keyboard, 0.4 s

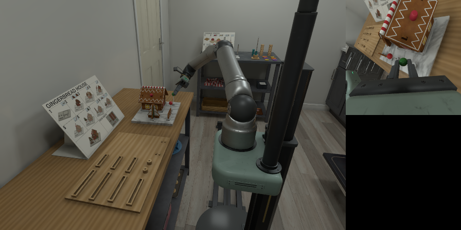R 0 519 1289, -54 62 -57, -29 50 82, 21. Base. Camera 620, -1 47 89, 100 2 0

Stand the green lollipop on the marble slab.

> a1 f4 x21
